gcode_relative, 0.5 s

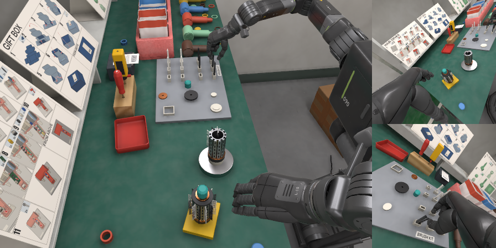R 437 -431 124, 9 -1 -100, 99 -14 9, 7, tips 15 31 125, 16 63 125, 6 43 74, -10 40 66, -21 38 59. L 435 350 334, -9 -15 -98, -86 50 0, 96, tips 15 12 123, 21 -106 124, 4 -106 125, -13 -107 122, -28 -104 102. Base. Camera 594 593 840, -1 -67 -74, -100 6 -3

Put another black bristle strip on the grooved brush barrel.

T1 G91 G1 X-0.6 Y0.7 Z-11.7 A0.0 B0.0 C0.0 S4.4
T1 M100 (thumb) 0.0 2.9 0.0
T1 M100 (index) 0.1 -1.0 1.0
T2 G91 G1 X0.3 Y0.4 Z-0.2
